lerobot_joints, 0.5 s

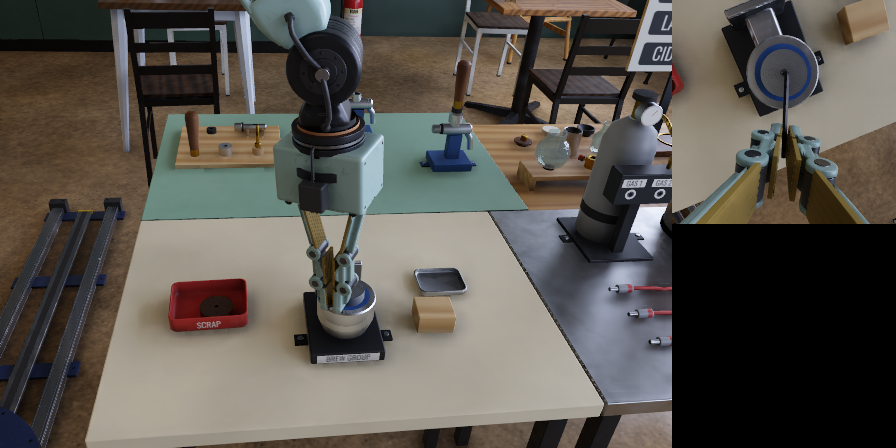R joints 13 45 100 -2 31 109, 835 -187 916, 7 -4 -100, 86 -50 8, 6. Torso joints 157. Base. Camera 727 -860 1484, 13 82 -55, 99 -12 5
{"j1.pos": 12.6, "j2.pos": 45.2, "j3.pos": 99.6, "j4.pos": -2.3, "j5.pos": 31.0, "j6.pos": 109.2, "grip.pos": 3, "t1.pos": 156.9, "forward.pos": 0.0, "left.pos": 0.0, "turn_left.pos": 0.0}

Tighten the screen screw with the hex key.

{"j1.pos": 12.4, "j2.pos": 45.0, "j3.pos": 100.0, "j4.pos": -2.0, "j5.pos": 32.3, "j6.pos": 113.7, "grip.pos": 0, "t1.pos": 156.9, "forward.pos": -0.1, "left.pos": 0.0, "turn_left.pos": 0.0}
